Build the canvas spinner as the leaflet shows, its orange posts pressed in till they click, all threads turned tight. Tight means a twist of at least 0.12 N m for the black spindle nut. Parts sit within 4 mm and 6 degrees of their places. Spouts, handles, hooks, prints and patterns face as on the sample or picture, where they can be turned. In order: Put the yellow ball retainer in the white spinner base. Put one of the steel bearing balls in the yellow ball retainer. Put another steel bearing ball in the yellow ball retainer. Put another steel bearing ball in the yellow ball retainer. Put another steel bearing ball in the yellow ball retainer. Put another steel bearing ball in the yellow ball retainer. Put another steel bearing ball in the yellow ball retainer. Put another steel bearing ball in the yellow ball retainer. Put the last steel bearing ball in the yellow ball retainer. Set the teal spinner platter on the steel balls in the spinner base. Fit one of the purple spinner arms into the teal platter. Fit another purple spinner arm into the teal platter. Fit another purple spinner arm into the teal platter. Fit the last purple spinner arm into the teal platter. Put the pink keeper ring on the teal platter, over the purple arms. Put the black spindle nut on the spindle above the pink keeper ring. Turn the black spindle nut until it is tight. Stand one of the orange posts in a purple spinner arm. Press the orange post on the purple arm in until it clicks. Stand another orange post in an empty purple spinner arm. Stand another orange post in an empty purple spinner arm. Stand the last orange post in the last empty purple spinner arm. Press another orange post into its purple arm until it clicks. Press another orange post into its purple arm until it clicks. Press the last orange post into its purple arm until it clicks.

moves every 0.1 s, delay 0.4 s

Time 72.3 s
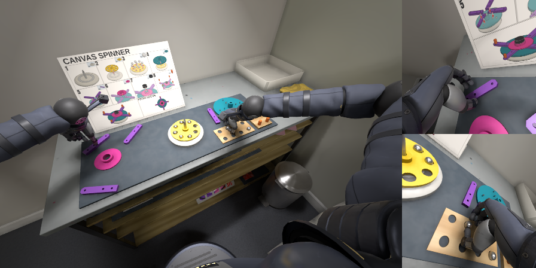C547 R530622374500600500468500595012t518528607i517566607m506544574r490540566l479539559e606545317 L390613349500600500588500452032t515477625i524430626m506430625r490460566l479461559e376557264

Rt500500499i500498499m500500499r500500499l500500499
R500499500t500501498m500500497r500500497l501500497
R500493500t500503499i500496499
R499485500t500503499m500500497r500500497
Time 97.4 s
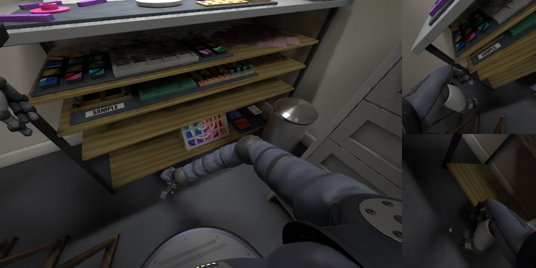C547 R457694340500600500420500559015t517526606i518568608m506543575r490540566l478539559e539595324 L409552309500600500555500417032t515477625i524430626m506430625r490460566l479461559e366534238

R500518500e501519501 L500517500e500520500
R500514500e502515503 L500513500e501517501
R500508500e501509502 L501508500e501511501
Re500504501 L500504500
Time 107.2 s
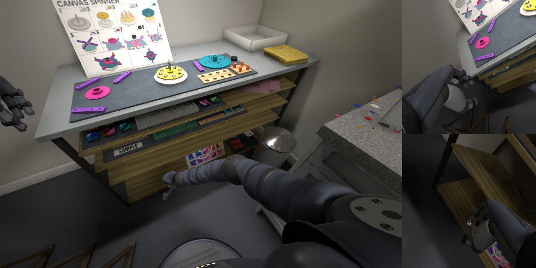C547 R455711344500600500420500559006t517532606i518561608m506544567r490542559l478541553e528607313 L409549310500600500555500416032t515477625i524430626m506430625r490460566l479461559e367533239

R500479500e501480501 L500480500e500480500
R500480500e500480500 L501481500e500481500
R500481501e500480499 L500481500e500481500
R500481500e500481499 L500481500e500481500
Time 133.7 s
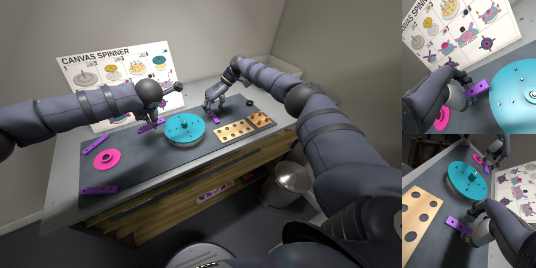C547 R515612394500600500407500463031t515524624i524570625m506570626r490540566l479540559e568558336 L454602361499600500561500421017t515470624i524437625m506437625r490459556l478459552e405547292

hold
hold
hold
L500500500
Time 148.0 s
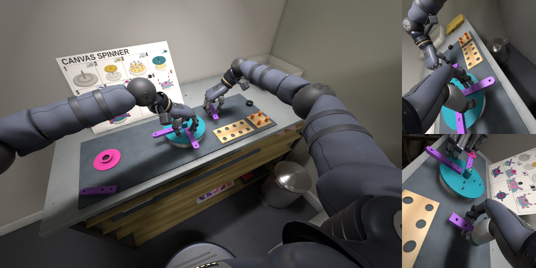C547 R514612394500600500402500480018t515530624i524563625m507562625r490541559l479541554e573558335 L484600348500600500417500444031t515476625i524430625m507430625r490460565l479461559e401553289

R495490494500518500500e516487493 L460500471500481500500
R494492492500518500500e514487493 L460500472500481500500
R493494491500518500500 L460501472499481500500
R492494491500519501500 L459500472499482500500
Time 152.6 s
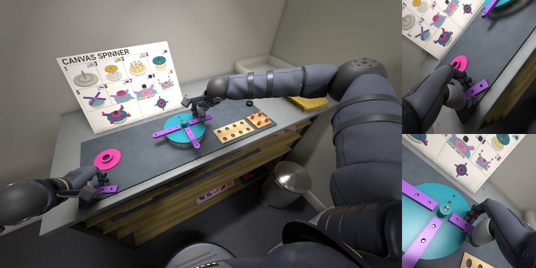C547 R497608375500600500453500588024t515527624i524566625m506565625r490543556l478542551e584541330 L418619302500600500508500400019t515471625i524436626m507436626r490460566l479461559e362556222

R500499500r500500504l500500502 L500499500t501486496i499507498m500506498r500500497l501500497
R500493500r500500504l500500502 L500492500t501487497r500500497
R502485501t500495500i500504500m500504500r500500502l501500502 L500483500500501501500l500500498
R512482507t500490500i500509500m500510500r500500502 L500472500500505501500r500500497l500500498
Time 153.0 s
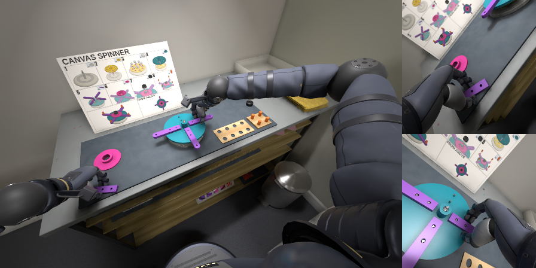C547 R497608375500600500453500588029t515525624i524569625m506569625r490541560l478540554e584541330 L418620302500600500508500400018t515469624i524436625m506436625r490460564l479461557e362556222

R523484515500501500500m500509500r500500502l501500502 L501463500500510500500
R535490523500502501500 L504456504500514500500t501487496r500499497l500499498
R542496528r500499501e522501488 L508455510499516500500e500484504
R545500530500501500500r500499501l500500501 L516466521499517500500e500485523
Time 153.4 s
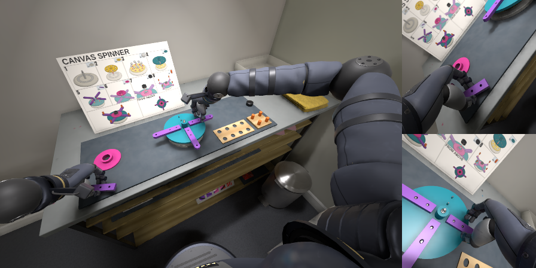C547 R499603376500600500453500588037t515521624i524572625m507573625r490541564l478540557e587539329 L418613302500600500505500400017t515469624i524436625m506436625r490460560l479461554e362554220

R545500531500502500500 L523480532500517500500r500499498l500499499e503490540
R544501531l500499501 L527492540500516499500e507494550
R544501530500501500500 L529498543500515499500e511496553
R545500530500501499500 L530500543500515500500r499499499l500499499e514497552
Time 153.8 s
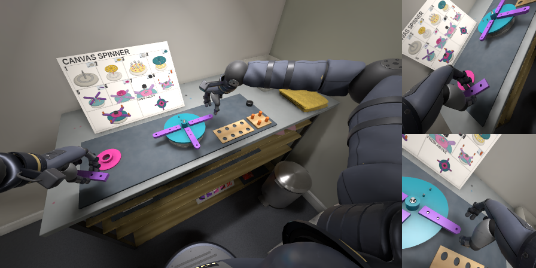C547 R515600388499600500455500589048t515515624i524578625m507578625r490540566l479540559e595539324 L421595307499600500482500402017t515469624i524436625m506436625r490459558l479460552e362548224

R545500530500502499500 L530500542501515500500e519497551
R544500529 L530500542501514500500
R544500529500501500500 L530500542501514500500
R544502530501502500500 L530500542500515500500
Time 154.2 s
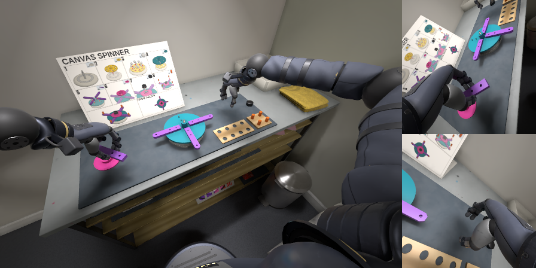C547 R533600399499600500457500590048t515515624i524578625m507578625r490540566l478539560e600541321 L432593322500600499462500407017t515469624i524436625m506436625r490458556l478459552e365546240

R542506528 L530501542500515500500
R533516522 L530500542501514500500
R523525516500501500500 L529500542501514500500
R512526509 L529499542501515500500e542506538
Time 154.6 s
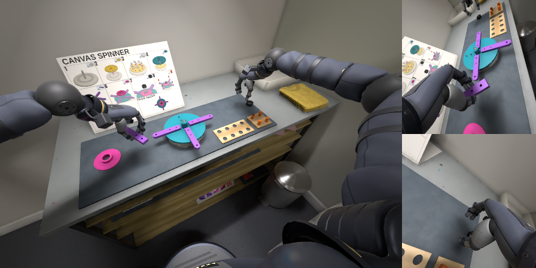C547 R552600412500600499459500591048t515515624i524578625m507578625r490540566l478539560e601544321 L445593341500600500443500418017t515469624i524436625m506436625r490458556l478458551e374545262

R505520503 L529500542501515500500e547505536
R501510500 L528500542501514500500e553506534
L527503540501513500500e558507531
L522513533501511500500
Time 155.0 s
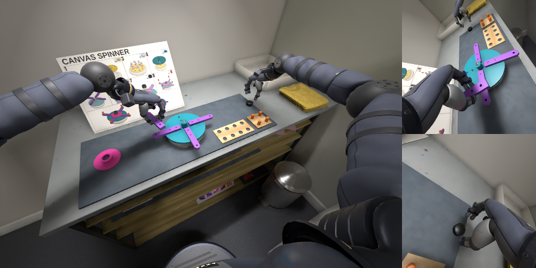C547 R565608421499600500461500592048t515515624i524578625m507578625r490540566l478539560e598549323 L458593360500600499426499433017t515469624i524436625m506436625r490458556l478458551e389548280

R499500500 L516523525501508500500
L508525514501505500500
L502520505
L499511501
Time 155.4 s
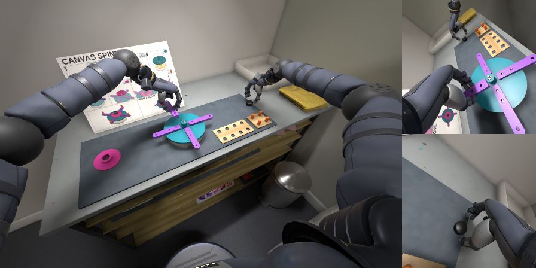C547 R565612421499600500461500592048t515515624i524578625m507578625r490540566l478539560e597552324 L472595378500600499412500452017t515469624i524436625m506436625r490458556l478458551e418552297

hold
hold
hold
hold
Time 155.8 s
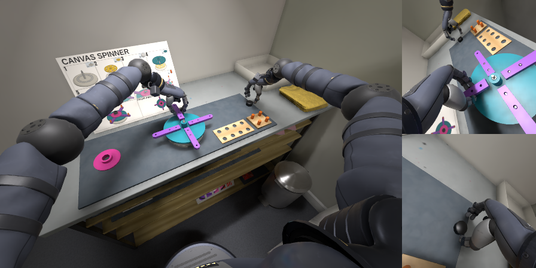C547 R565612421499600500461500592048t515515624i524578625m507578625r490540566l478539560e597552324 L474604382500600500410500456017t515469624i524436625m506436625r490458556l478458551e427557300

L499502500500499500500
L498504500
L499505500500499500500
L499505500
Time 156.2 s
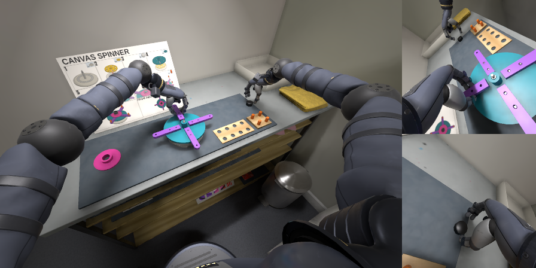C547 R565612421499600500461500592048t515515624i524578625m507578625r490540566l478539560e597552324 L474604382500600500410500456017t515469624i524436625m506436625r490458556l478458551e427557300

L500506499
L500505499
L500503500
hold
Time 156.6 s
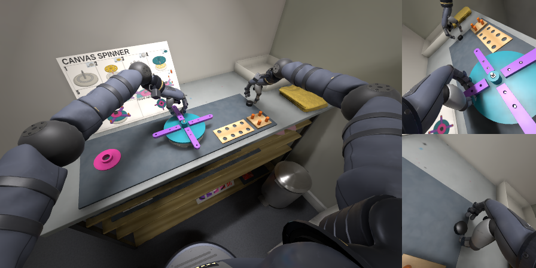C547 R565612422499600500461500592048t515515624i524578625m507578625r490540566l478539560e597552324 L474606382500600500411500454017t515469624i524436625m506436625r490458556l478458551e426558299

hold
hold
Lt501493498i499504499m500504498
Lt500499500i500501500m500501500
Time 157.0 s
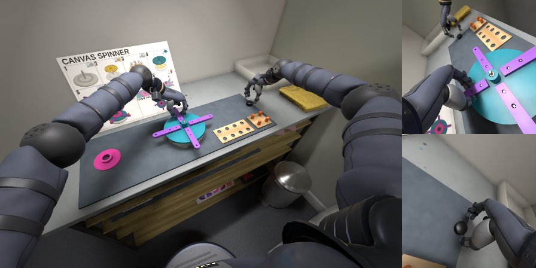C547 R565612422499600500461500592048t515515624i524578625m507578625r490540566l478539560e597552324 L474608382500600500411500454017t515469624i524436625m506436625r490458556l478458551e426559299

Lt500501500i500499500m500499500
Lt500502500i500497500m500497500
Lt500503500i500496500m500496500
Lt500503500i500496500m500496500
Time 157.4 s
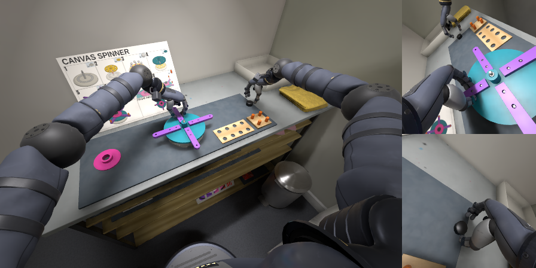C547 R565612422499600500461500592048t515515624i524578625m507578625r490540566l478539560e597552324 L474608382500600500411500454018t515469624i523436625m506436625r490458556l478458551e426559299

Lt500504500i500498500m500498500r500501502l500501501
Lr500502506l501503503
Lr500501505l501502505
hold
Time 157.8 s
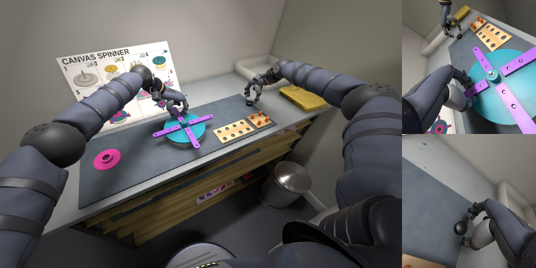C547 R565612422499600500461500592048t515515624i524578625m507578625r490540566l478539560e597552324 L474608382500600500411500454024t515472624i524433625m507433625r490458556l478458551e426559299

L500497500r500500502l500500502
L500489500r500500502l500500502
L495483496500497500500t500507500i500492500m500492500
L485482489500492500500t500511500i500488500m500488500r500500502e465488491
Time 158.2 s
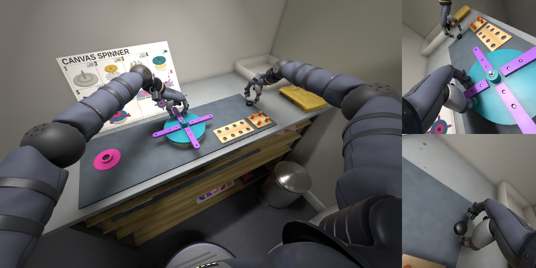C547 R565612422499600500461500592048t515515624i524578625m507578625r490540566l478539560e597552324 L474608382500600500411500454029t515475624i524431625m507431625r490459561l479461555e426559299

L473486480500488500500i500490500m500490500r500500502l501500502
L464492473500487500500r500500502
L459498468500487500500r500500502
L459500467500486499500l500500501
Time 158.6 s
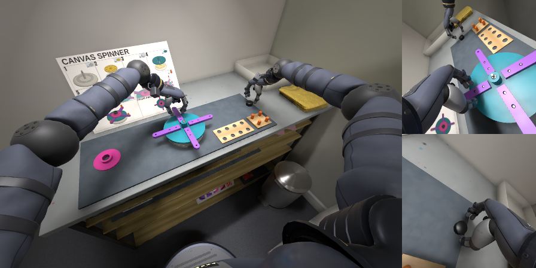C547 R565612421499600500461500592048t515515624i524578625m507578625r490540566l478539560e596552324 L471602380500600500414500450040t515480624i524425625m507425625r490459563l478461557e419555297

L459500467499486499500l500500501e453492465
L459500468499487500500e459490463
L459500468499487500500
L459500467499487500500
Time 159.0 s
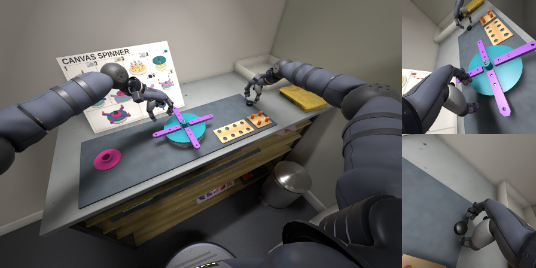C547 R565612422499600500461500592048t515515624i524578625m507578625r490540566l478539560e597552324 L457600370500600501424500435051t515486624i524420625m507420625r490459565l479461559e400553289

L459500468500486500500
L458500468500486500500
L458500468499487500500e477496457
L459501469499487500500e481496458
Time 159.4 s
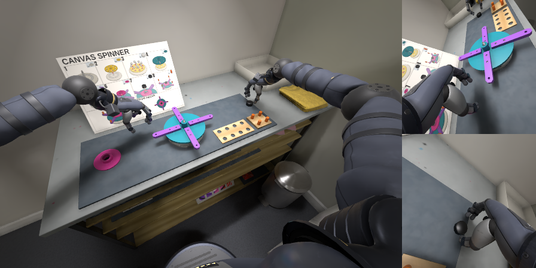C547 R565612422499600500461500592048t515515624i524578625m507578625r490540566l478539560e597552324 L439600355500600500439500421051t515486624i524420625m507420625r490459566l479461559e382550272

L463507472499488500500e485501461
L471519477499490500500e490506470
L481525485500494501500
L491523493500497501500
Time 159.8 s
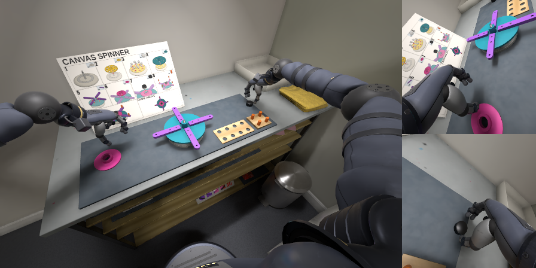C547 R565613422499600500461500592048t515515624i524578625m507578625r490540566l478539560e597552324 L418601340500600501459501409051t515486624i524420625m507420625r490459566l479461559e368550249

L497517498
hold
hold
hold
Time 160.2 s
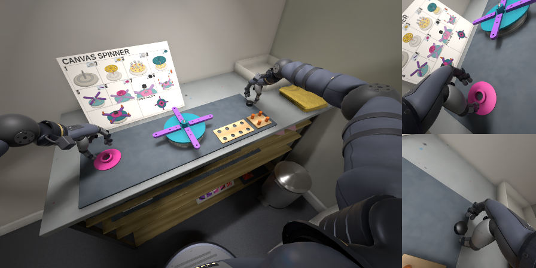C547 R565612422500600500461500592048t515515624i524578625m507578625r490540566l478539560e597552324 L409609333500600500469500405051t515486624i524420625m507420625r490459566l479461559e365552239

L500500500
hold
L500504500
L500511501
L500516501
L500516501
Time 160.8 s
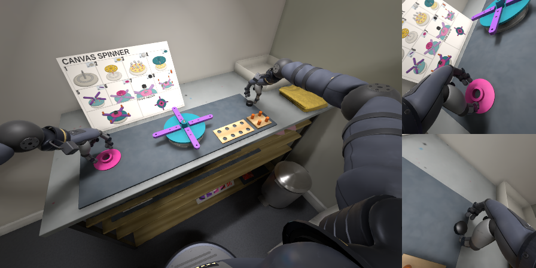C547 R565612422499600500461500592048t515515624i524578625m507578625r490540566l478539560e597552324 L409611333500600500469500405051t515486624i524420625m507420625r490459566l479461559e365553239

L500512500
hold
hold
Lt500496500i500503500m500503500
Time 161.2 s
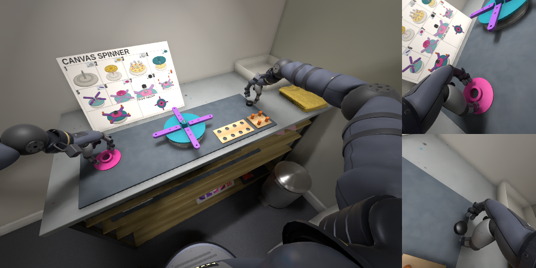C547 R565612422499600500461500592048t515515624i524578625m507578625r490540566l478539560e597552324 L409616333500600500469500405051t515486624i524420625m507420625r490459566l479461559e365555240

Lt500495500i500505500m500505500
Lt500495500
Lt500495500i500505500m500505500
Lt500496500i500505500m500505500
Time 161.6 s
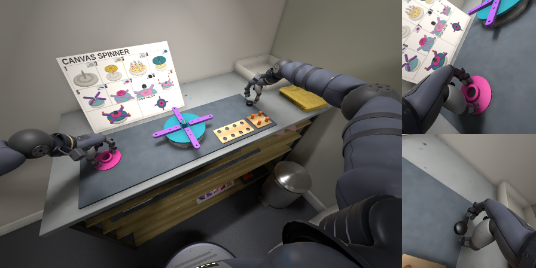C547 R565612422499600500461500592048t515515624i524578625m507578625r490540566l478539560e597552324 L409618333500600500469500405051t515486624i524420625m507420625r490459566l479461559e365556240

Lt500496500i500505500m500505500
Lt500496500i500505500m500505500
Lt500501500i500500499m500505500
Lt500496499i500502499m500501499
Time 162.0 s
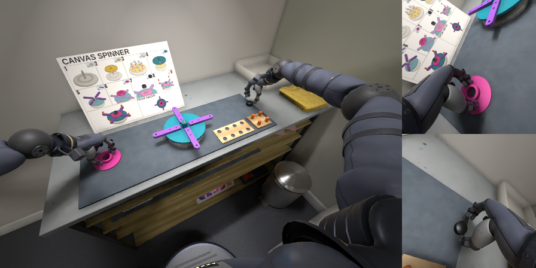C547 R565612422499600500461500592048t515515624i524578625m507578625r490540566l478539560e597552324 L409618333500600500469500405039t515481624i524426625m507426625r490459566l479461559e365556240

Lt501489498i499505499m500503499r500500498l500500498
Lt501481496i499508499m499506498r500500497l501500497
Li499508499m499507498
Lt501482496i499510498m499508497r500500497l501499497
L500494500m500509497r500500497
L500485500l501499498
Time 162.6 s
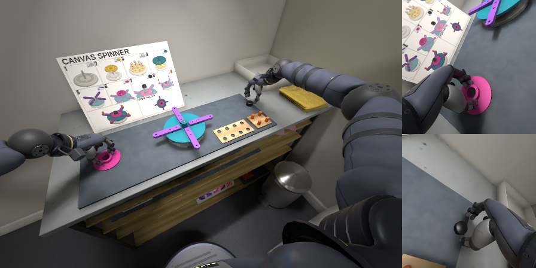C547 R565612422499600500461500592048t515515624i524578625m507578625r490540566l478539560e597552324 L409618333500600500469500405034t515479624i524429625m507430625r490459565l478461559e365556240

L500473500r500500497l500500498
L501463500500499499500e499486499
L506457502500498500500m500508498r500499497l500500498e501483503
L513456506500498500500e503484510
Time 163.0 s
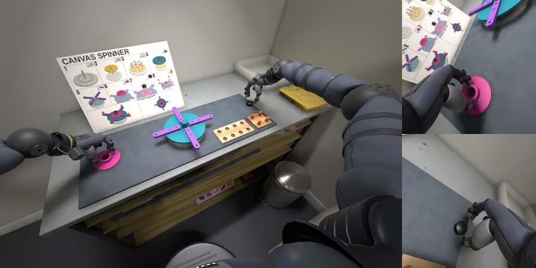C547 R565612421500600500461500592048t515515624i524578625m507578625r490540566l478539560e597552324 L409615333500600500469500405032t515478624i524430625m506430625r490459561l479460555e365555240

L526468512500498500500e507487522
L538482518r500499498l500499499e512490534
L545493521500498500500e517492541
L547498522e520494542
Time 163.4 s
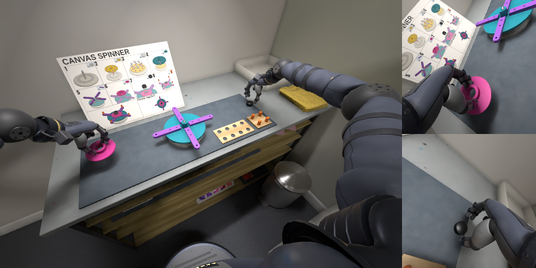C547 R565612422500600500461500592048t515515624i524578625m507578625r490540566l478539560e597552324 L412598334500600500471500404032t515478624i524430625m506430625r490459558l479460553e365548241

L547500521500498500500e523497542
L546499521e525496540
L546500521500498500500e528497539
L546500522e530498537
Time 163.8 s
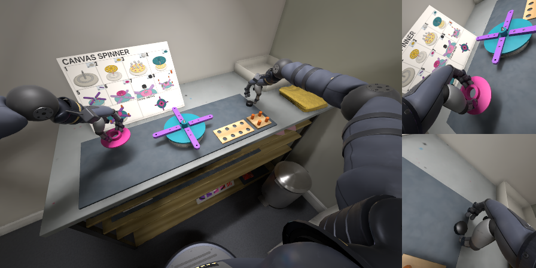C547 R565612421500600500461500592048t515515624i524578625m507578625r490540566l478539560e597552324 L427593341500600500474500404032t515478624i524430625m506430625r490458557l478459552e369545253

L547500521501498500500e533497535
L546499521e535498533
L546499521500498500500e538498531
L546499521e541497529
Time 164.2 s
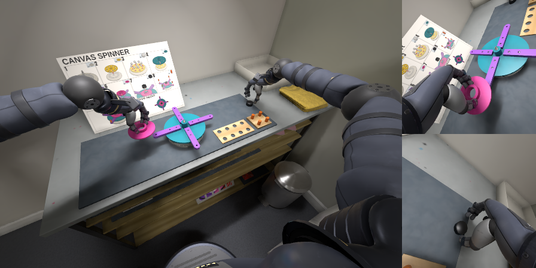C547 R565612422500600500461500592048t515515624i524578625m507578625r490540566l478539560e597552324 L450594352500600499476499403032t515478624i524430625m506430625r490458556l478459551e384544275

L543502519500499500500
L538502518501498500500
L525508512
L512512505
